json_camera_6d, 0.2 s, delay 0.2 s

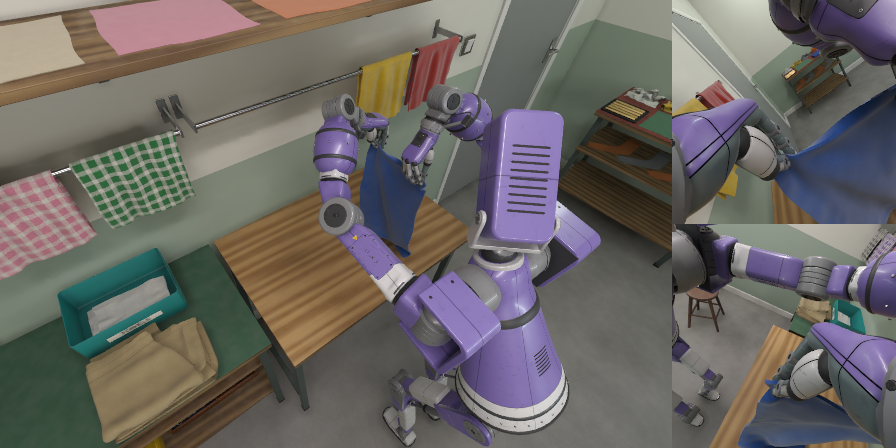R 241 -125 945, 18 73 66, -81 49 -31, 0, tips 15 38 126, 21 50 126, 7 51 126, -13 47 122. L 134 -248 1035, 18 52 83, -80 58 -19, 0, tips 12 -44 122, 22 -55 126, 3 -57 126, -13 -48 122. Base. Camera 1052, 2 -66 -75
{"right": {"position": [0.241, -0.125, 0.945], "rotation": [0.550, 0.482, -0.682, -0.815, 0.488, -0.312], "gripper": 0.000, "thumb": [0.015, 0.038, 0.126], "index": [0.021, 0.050, 0.126], "middle": [0.007, 0.051, 0.126], "ring": [-0.013, 0.047, 0.122]}, "left": {"position": [0.134, -0.248, 1.035], "rotation": [0.578, 0.628, -0.521, -0.796, 0.576, -0.188], "gripper": 0.000, "thumb": [0.012, -0.044, 0.122], "index": [0.022, -0.055, 0.126], "middle": [0.003, -0.057, 0.126], "ring": [-0.013, -0.048, 0.122]}, "base": [0.000, 0.000, 0.000]}

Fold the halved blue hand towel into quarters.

{"right": {"position": [0.215, -0.095, 0.953], "rotation": [0.552, 0.481, -0.681, -0.815, 0.483, -0.319], "gripper": 0.000, "thumb": [0.020, 0.082, 0.102], "index": [0.018, 0.025, 0.113], "middle": [0.005, 0.038, 0.119], "ring": [-0.013, 0.047, 0.122]}, "left": {"position": [0.109, -0.216, 1.043], "rotation": [0.578, 0.625, -0.525, -0.798, 0.567, -0.204], "gripper": 0.000, "thumb": [0.020, -0.075, 0.105], "index": [0.019, -0.032, 0.115], "middle": [0.005, -0.044, 0.119], "ring": [-0.013, -0.049, 0.122]}, "base": [0.000, 0.000, 0.000]}
